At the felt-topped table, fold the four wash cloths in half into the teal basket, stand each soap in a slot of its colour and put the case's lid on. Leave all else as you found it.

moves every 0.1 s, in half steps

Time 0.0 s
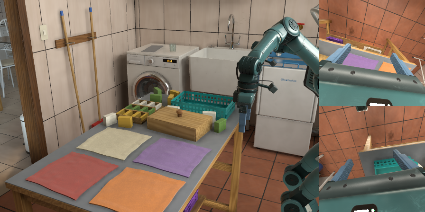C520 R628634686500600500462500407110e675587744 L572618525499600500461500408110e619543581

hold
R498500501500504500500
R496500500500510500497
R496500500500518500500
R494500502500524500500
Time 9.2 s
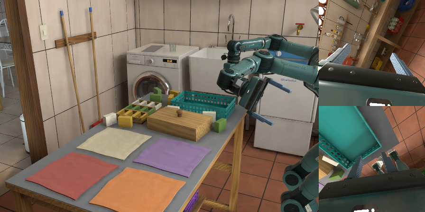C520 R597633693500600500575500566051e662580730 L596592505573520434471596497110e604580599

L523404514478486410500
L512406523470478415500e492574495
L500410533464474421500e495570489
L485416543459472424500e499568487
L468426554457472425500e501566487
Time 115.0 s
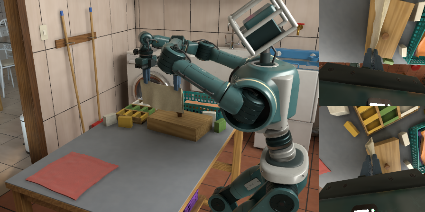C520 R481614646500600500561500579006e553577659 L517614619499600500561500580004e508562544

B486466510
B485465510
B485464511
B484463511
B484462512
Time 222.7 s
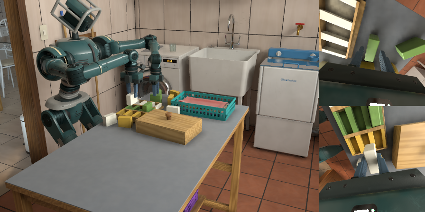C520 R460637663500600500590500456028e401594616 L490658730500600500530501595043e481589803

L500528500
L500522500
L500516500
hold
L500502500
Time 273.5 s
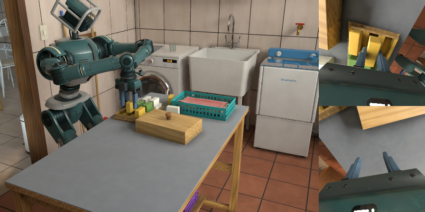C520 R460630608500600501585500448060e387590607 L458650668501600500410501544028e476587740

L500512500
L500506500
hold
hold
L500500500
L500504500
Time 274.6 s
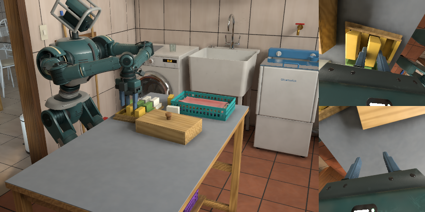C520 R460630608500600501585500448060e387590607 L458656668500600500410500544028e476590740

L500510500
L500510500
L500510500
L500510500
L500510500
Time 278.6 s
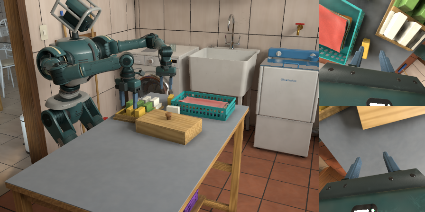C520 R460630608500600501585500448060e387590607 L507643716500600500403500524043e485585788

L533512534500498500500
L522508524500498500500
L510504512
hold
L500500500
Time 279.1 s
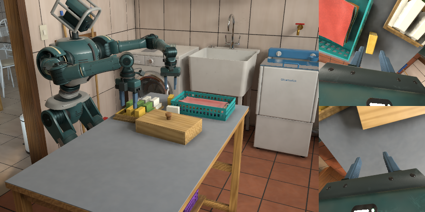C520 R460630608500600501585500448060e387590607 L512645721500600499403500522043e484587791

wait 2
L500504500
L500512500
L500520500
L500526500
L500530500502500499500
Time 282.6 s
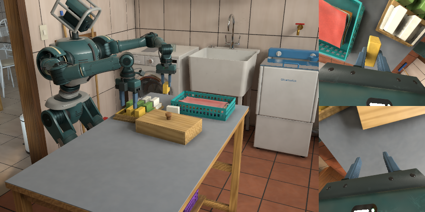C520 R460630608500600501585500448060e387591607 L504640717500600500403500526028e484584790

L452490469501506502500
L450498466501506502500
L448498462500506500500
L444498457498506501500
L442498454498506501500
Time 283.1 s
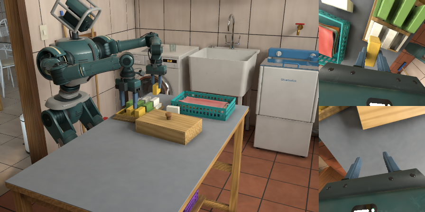C520 R460630608500600500585500448060e387590607 L490639707499600500405499531028e485583783

L440500453500506500500
L440500453500508500500
L438498451500508500500e497486447
L437498450500506500500
L437498450500506500500
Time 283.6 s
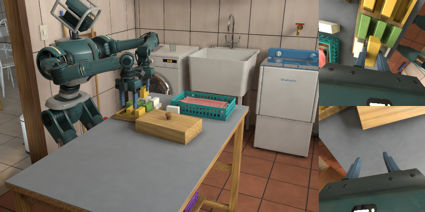C520 R460630608500600500585500448060e387590607 L473639694500600500407500537028e484581769

L440498450498506501500
L441498452498506501500
L440500453500506500500
L441502455500506500500
L443504455
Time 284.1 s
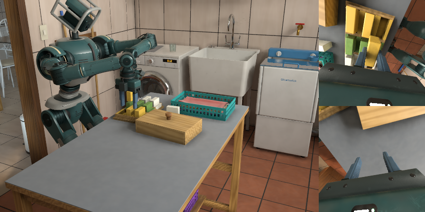C520 R460630608500600500585500448060e387590607 L458639682500600500409500542028e481580753

L448508459498502501500
L454510465500504500500
L466508472
L475506480
L487502491
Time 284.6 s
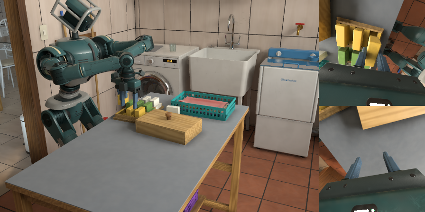C520 R460630608500600501585500448060e387590607 L446642674500600501410499544028e476581742

L496500498
hold
hold
L500504500
L500510500
L500516500
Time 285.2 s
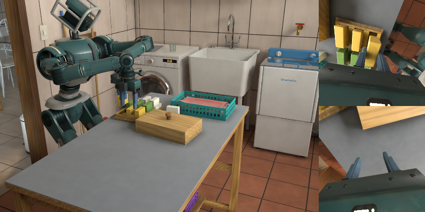C520 R460630608500600501585500448060e387590607 L446643673499600500410499544028e476582742

L500522500
L500526500
L500528500
L500526500
L500522500
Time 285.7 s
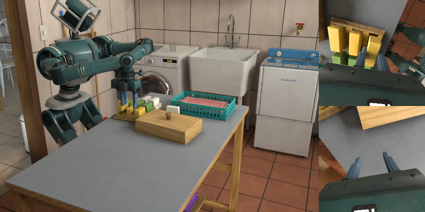C520 R460630608500600501585500448060e387590607 L446650673500600500410499544028e477585741

L500518500
L500512500
L500506500
hold
hold
hold
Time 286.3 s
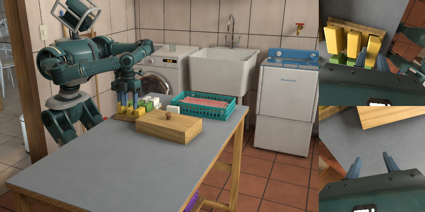C520 R460630608500600501585500448060e387590607 L446653673500600500410499544028e477587741

L501502502499500498500
L501506502
L500508500
L500510500
L500512500
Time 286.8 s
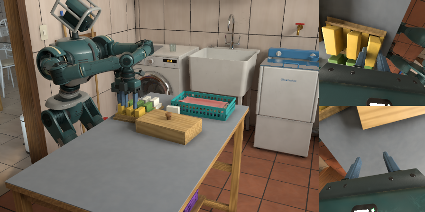C520 R460630608500600501585500448060e387590607 L446655674500600500410500544028e477588741

L500512500
L500510500
L500510500
L500510500
L500510500
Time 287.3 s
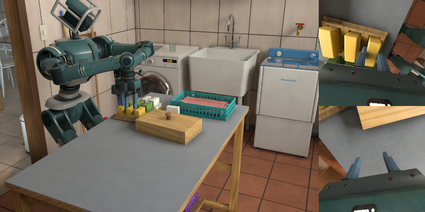C520 R460630608500600501585500448060e387590607 L446658674500600500410500544028e477589741

L500510500
L500510500
L500508500
L500500500
hold
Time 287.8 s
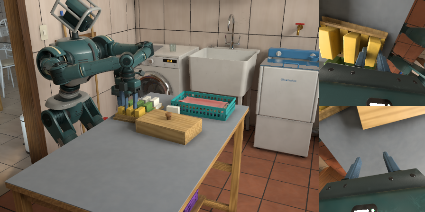C520 R460630608500600500585500448060e387590607 L446659674500600500410500544028e477590740

hold
hold
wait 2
L500500500498500501515
L500500500498500501509
hold
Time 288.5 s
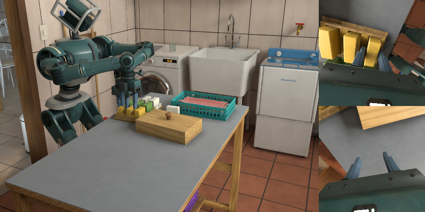C520 R460630608500600501585500448060e387590607 L446659674500600499410500544037e477590741

hold
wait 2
L500484500
L500468500
L503456501502504499500
L510448501502510499500
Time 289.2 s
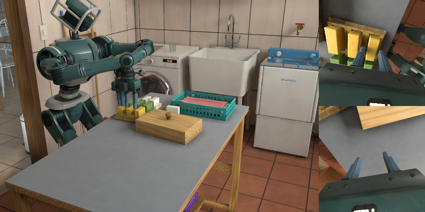C520 R460630608500600501585500448060e387590607 L447652674500600500411500546037e477587741

L535446504500520500500
L560448505500528500500
L568466507502532499500
L563484505502534499500
L555496505500534500500
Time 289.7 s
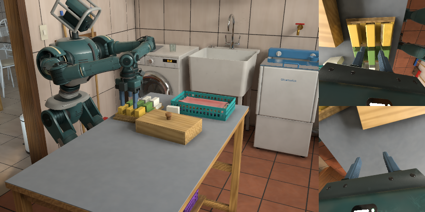C520 R460630608500600501585500448060e387590607 L462642675500600500427500569037e479583747

L554500506500534500500
L554500506500534500500
L551498506500534500500
L548498505500534500500
L548500505500532500500
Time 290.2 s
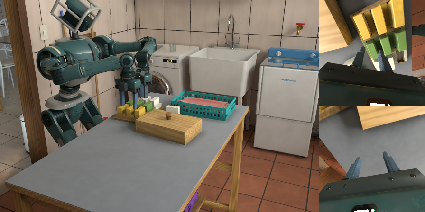C520 R460630608500600501585500448060e387590607 L476642676500600500453500588037e481585751

L548500505499532498500
L548500505499534498500
L547500503500534500500
L547500503500534500500
L547500503500534500500
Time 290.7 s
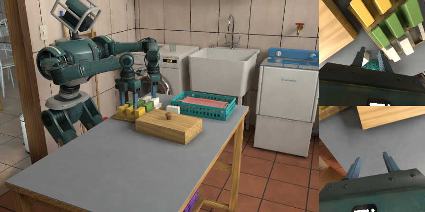C520 R460630608500600501585500448060e387590607 L488642677500600500480500598037e482587752

L550500504500534500500
L549500502500534500500
L550500501499534498500
L552502500499534498500
L554506499502532499500
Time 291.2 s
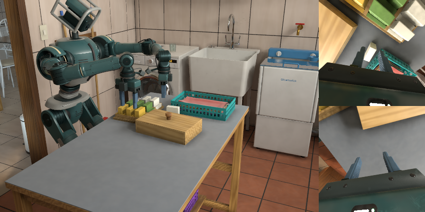C520 R460630608500600500585500448060e387590607 L502642677500600499512501599037e481588750

L553512497502530499500
L547516496499528498500
L537516495499522498500
L527512497500514500500
L514506500500508500500
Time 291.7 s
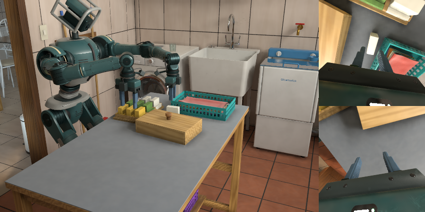C520 R460630608500600500585500448060e387590607 L513645676500600500534500594037e478591743

hold
hold
hold
L500504500
L500512500
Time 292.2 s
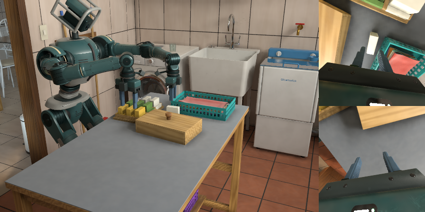C520 R460630608500600501585500448060e387590607 L514646677500600500535500594037e478591743

L500520500
L500526500
L500532500
L500534500500498500500
L500534500
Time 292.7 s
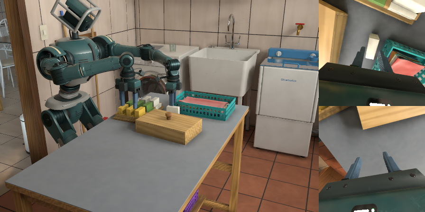C520 R460630608500600501585500448060e387590607 L514654677500600500534500594037e478595743

L500534500
L500530500
L500526500
L500522500
L500516500
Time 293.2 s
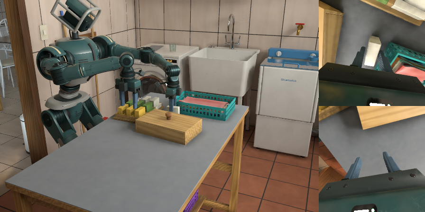C520 R460630608500600501585500448060e387590607 L514661677500600500534500594037e478599742

hold
L500502500
hold
hold
L500500500500500500464
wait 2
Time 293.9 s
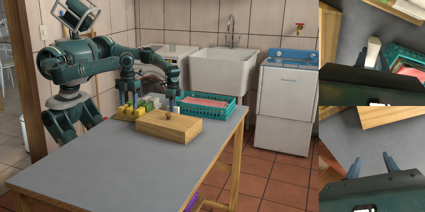C520 R460630608500600501585500448060e387590607 L514662677500600500534500594028e478599742

hold
hold
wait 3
L500486500
L500472500
L501454502
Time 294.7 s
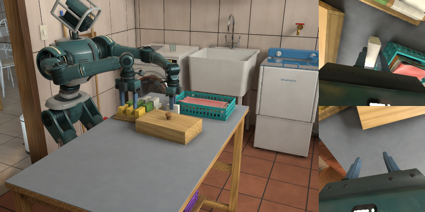C520 R460630608500600501585500448060e387590607 L514659677500600500534500594028e478598743

L498442501
L490434504502492499500
L482430509502482499500
L469440518501476502500
L460458523501472502500
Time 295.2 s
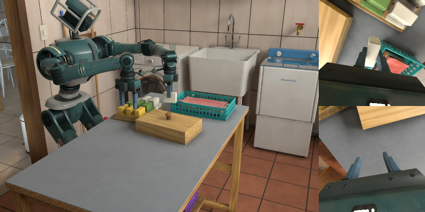C520 R460630608500600501585500448060e387590607 L510642679501600500523500597028e480589748

L458478524500470500500
L461490525500468500500
L461498525499466503500
L463498524499466503500e507488533
L464498525500468500500
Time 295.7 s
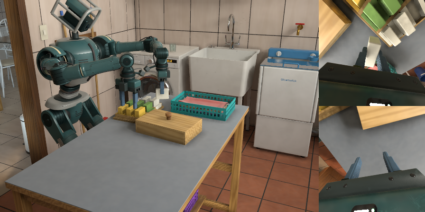C520 R460630608500600501585500448060e387591607 L498639686500600500490500599028e483586759

L465498527500468500500
L463498528501468502500
L463498528501468502500
L465498527500468500500
L465498527500466500500
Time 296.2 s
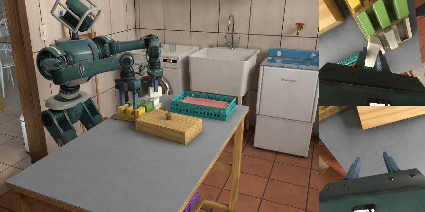C520 R460630608500600501585500448060e387591607 L489639693500600500463500593028e485584768

L463500528500466500500
L463500528501468502500
L463498528501468502500
L463498528500468500500
L463500528500468500500
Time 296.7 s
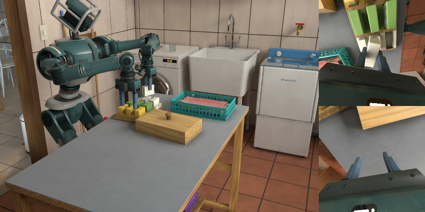C520 R460630608500600501585500448060e387591607 L478639702500600500434500575028e485583776

L462500529500466500500
L462502529501466502500
L462504529501468502500
L462508526500472500500
L467508523500474500500
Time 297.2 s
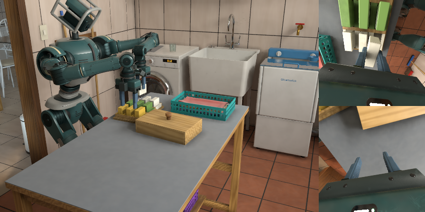C520 R460630608500600501585500448060e387591607 L469640709500600500416500554028e485583782

L476508518501478502500
L482506513501486502500
L490504506500494500500
hold
hold
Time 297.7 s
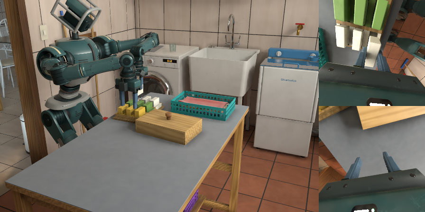C520 R460630608500600501585500448060e387591607 L465642712500600500410500544028e485583784

L500504500
L500510500
L500516500
L500520500e501502497
L500526500500498500500
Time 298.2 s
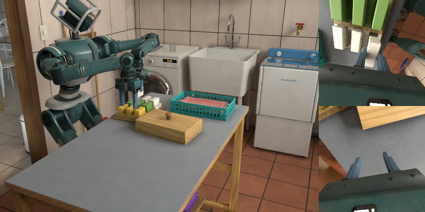C520 R460630608500600501585500448060e387590607 L465645712500600500410499544028e485584784

L500528500
L500526500
L499522498
L500518500
L500512500
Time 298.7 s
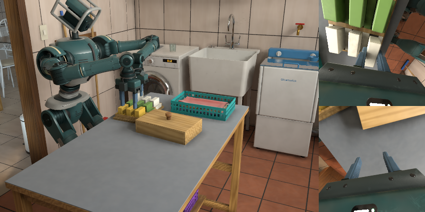C520 R460630608500600501585500448060e387590607 L465652712500600500410500543028e485587783

L500506500
hold
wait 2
L500502500
L500506500499502498500
L498510501
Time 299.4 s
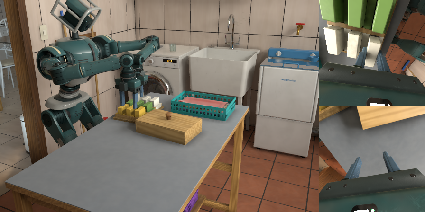C520 R460630608500600501585500448060e387590607 L465654712500600500410500544028e486588783

L498510501
L501510502
L501510502
L500512500
L500512500
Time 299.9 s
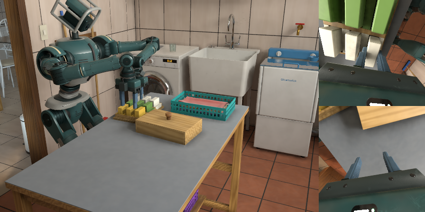C520 R460630608500600501585500448060e387590607 L465657712500600500410500544028e486590783

L500510500
L500510500
L500510500
L499510498
L499506498
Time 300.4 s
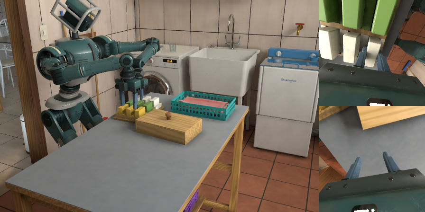C520 R460630608500600500585500448060e387590607 L465659712501600500410501544028e486591783

L500500500
hold
hold
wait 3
L500500500500500500514
L500500500500500500509
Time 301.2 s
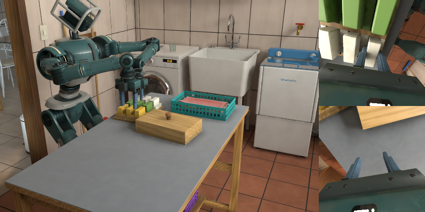C520 R460630608500600501585500448060e387590607 L465659712500600500410500544033e486591783

hold
hold
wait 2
L500486500
L500470500
L500458500500502500500
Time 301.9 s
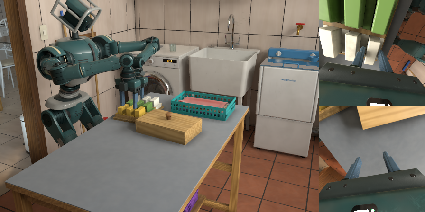C520 R460630608500600501585500448060e387590607 L465657712500600500410500544037e486590783

L500452504500506500508
L506450520500518500500
L509454537503528501508
L512466545501532502500
L510480546501534502503
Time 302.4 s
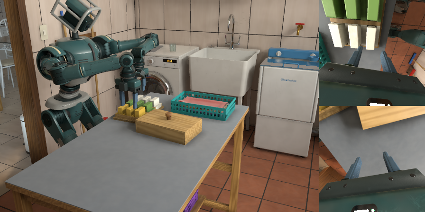C520 R460630608500600501585500448060e387590607 L466645718500600500418500558050e484585792

L511492543500532500500
L509498537500532500504
L507500533502534499500
L507500533502534499503
L507500533500532500500
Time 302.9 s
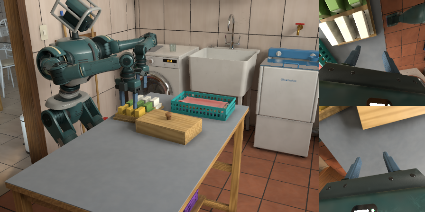C520 R460630608500600501585500448060e387590607 L469643729500600500443500582061e481586803

L506500532500532500503
L506500532500532500500e484498531
L505500530500532500503
L505500530500532500500
L505500530502534499503
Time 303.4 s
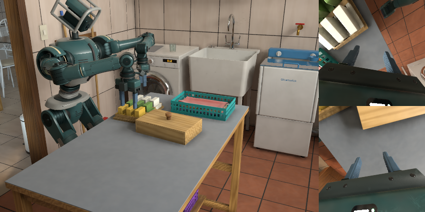C520 R460630608500600501585500448060e387590607 L470643738500600500471500596067e477587813

L504500528502534499500
L503500524500532500504
L503500524501532502500
L502500525501532502503
L501502523500532500500
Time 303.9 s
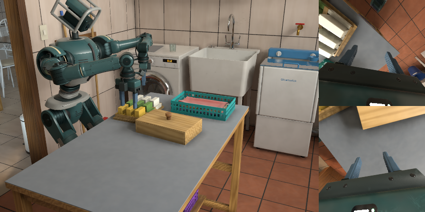C520 R460630608500600501585500448060e387590607 L471643745500600500502500600077e473589820

L500500519500532500500
L501500516500530500500
L501500513500526500504
L499500510502520499500
L499500506502514499500
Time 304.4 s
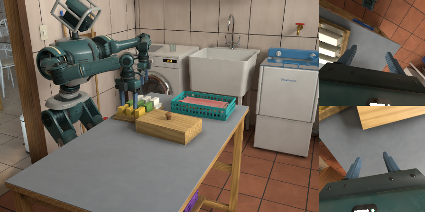C520 R460630608500600501585500448060e387590607 L472643749500600500527500596081e470590824

L499500503500508500500
hold
hold
hold
R506500501500506500500
